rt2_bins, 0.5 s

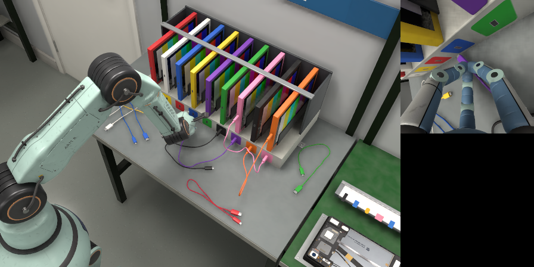R 598 -37 33, 64 36 -68, -59 -34 -73, 0, tips 0 -6 149, 6 4 149, -6 4 149. Base. Camera -137 -678 1205, 48 38 -79, 61 -79 -1

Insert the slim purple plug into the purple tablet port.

0 128 128 138 128 128 130 245 128 128 128 128 128 128 128 128 128 128 128 128
